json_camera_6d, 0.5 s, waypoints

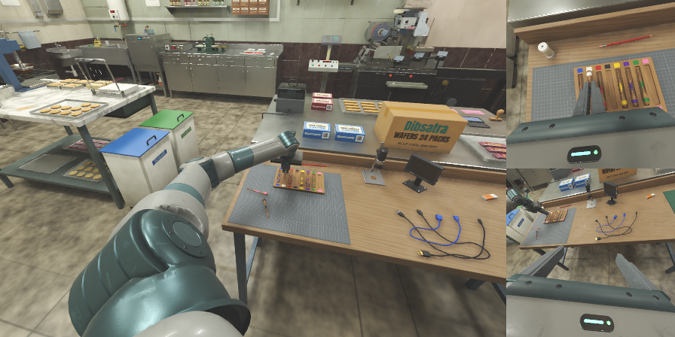R 549 218 353, -5 5 100, 92 40 2, 128. L 154 7 1037, 12 38 92, 98 12 -18, 5. Camera 659, 0 -81 -58
{"right": {"position": [0.549, 0.218, 0.353], "rotation": [0.400, -0.914, 0.069, 0.915, 0.402, 0.025], "gripper": 0.128}, "left": {"position": [0.154, 0.007, 1.037], "rotation": [0.180, -0.916, 0.360, 0.976, 0.121, -0.179], "gripper": 0.005}}

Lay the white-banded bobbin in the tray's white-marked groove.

{"right": {"position": [0.549, 0.218, 0.353], "rotation": [0.400, -0.914, 0.067, 0.915, 0.402, 0.025], "gripper": 0.128}, "left": {"position": [0.154, 0.024, 1.049], "rotation": [0.180, -0.916, 0.360, 0.976, 0.122, -0.179], "gripper": 0.015}}
